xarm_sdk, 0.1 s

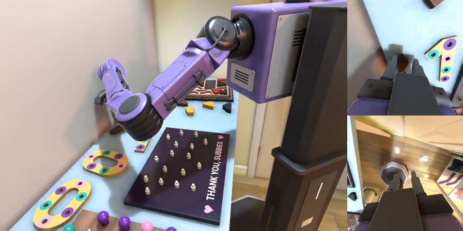R 353 -349 143, 0 0 -100, -21 -98 0, 33. L 328 513 37, 0 0 -100, -85 -52 0, 43. Base. Camera -458 569 473, 82 -29 -49, -37 -93 -6
right.set_servo_cartesian([352.7, -349.2, 142.9, 179.9, -0.2, -12.2])
right.set_gripper_position(297)
left.set_servo_cartesian([327.6, 513.5, 37.2, 179.9, -0.1, -58.4])
left.set_gripper_position(387)
base.move(0.0, 0.0, 0.0)

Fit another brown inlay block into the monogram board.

right.set_servo_cartesian([352.8, -349.4, 142.8, 179.9, -0.2, -12.2])
left.set_servo_cartesian([329.0, 514.0, 26.1, 179.9, -0.1, -58.4])
